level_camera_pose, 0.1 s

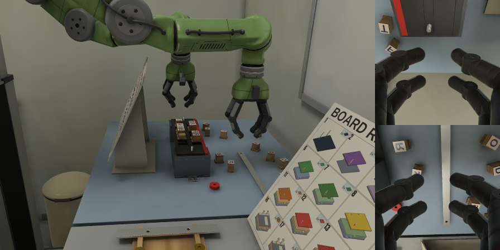R 168 317 796, 1 100 -1, 100 -1 10, 28, tips 18 -22 147, 18 22 147, -18 21 146, -18 -21 147. L -21 302 1026, -2 95 31, -100 1 -7, 28, tips 19 22 147, 18 -22 147, -18 -22 146, -18 22 146. Base. Camera 434, 1 36 93, 100 -2 0
R542579449501600499600499510028t500500500i500500500m500500500r500500500 L495576506498595531400501493028t500500500i500500500m500500500r500500500 B500500500

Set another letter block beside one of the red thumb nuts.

R543580449500600499600500510028t500501500i500499500 L496576507498595531400500493028 B539500500
